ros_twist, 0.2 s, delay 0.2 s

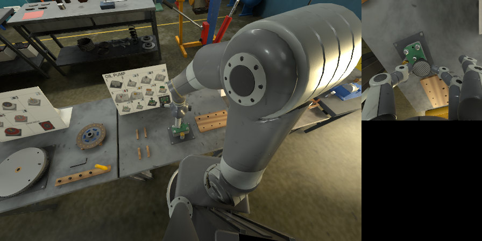R 381 226 140, 0 0 -100, 100 -1 0, 41, tips 0 -33 175, 30 98 175, 0 31 178, -30 97 175. Base. Head 8 60. Camera 5 166 791, 50 7 -87, 14 -99 0

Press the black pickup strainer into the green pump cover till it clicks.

twist: {linear: {x: 0.001, y: -0.004, z: -0.023}, angular: {x: 0.00, y: 0.00, z: 0.00}}
gripper: {position: 0.026}
thumb: {thumb_x: 0.000, thumb_y: 0.000, thumb_z: 0.000}
index: {index_x: 0.000, index_y: 0.000, index_z: 0.000}
middle: {middle_x: 0.000, middle_y: 0.000, middle_z: 0.000}
ring: {ring_x: 0.000, ring_y: 0.000, ring_z: 0.000}
cmd_vel: {linear: {x: 0.000, y: 0.000}, angular: {z: 0.00}}
head: {pan: 0.00, tilt: 0.00}
